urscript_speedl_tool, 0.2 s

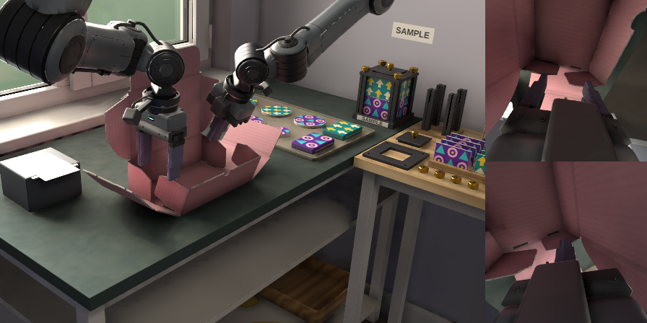R -44 500 1287, -37 89 29, -69 -47 55, 0. L -144 487 1074, -5 100 5, 78 7 -63, 71. Base. Camera 1330, 2 40 92, 100 -4 0

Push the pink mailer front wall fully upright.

speedl(in_tool([0.000, 0.000, 0.000, 0.00, 0.00, 0.00]), a=5) # right
rq_move(247) # right
speedl(in_tool([-0.001, -0.057, 0.029, 0.00, 0.00, 0.00]), a=5) # left
rq_move(59) # left
set_base([0.000, 0.000, 0.00])
